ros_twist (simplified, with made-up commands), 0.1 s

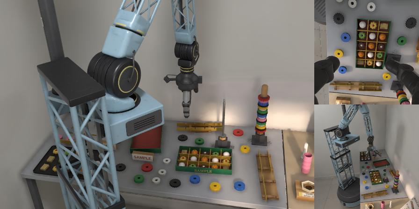R 464 138 1112, 0 0 -100, 66 75 1, 79, tips 0 -59 176, 30 124 157, 0 43 178, -30 124 157. Base. Camera -409 -1048 2009, 44 74 -51, 84 -54 -6

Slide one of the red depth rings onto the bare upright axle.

twist: {linear: {x: -0.142, y: 0.087, z: -0.191}, angular: {x: -0.01, y: -0.03, z: -0.70}}
gripper: {position: 0.065}
thumb: {thumb_x: 0.000, thumb_y: 0.024, thumb_z: 0.000}
index: {index_x: 0.000, index_y: 0.000, index_z: 0.000}
middle: {middle_x: 0.000, middle_y: 0.015, middle_z: 0.000}
ring: {ring_x: 0.000, ring_y: 0.000, ring_z: 0.000}
cmd_vel: {linear: {x: 0.000, y: 0.000}, angular: {z: 0.00}}
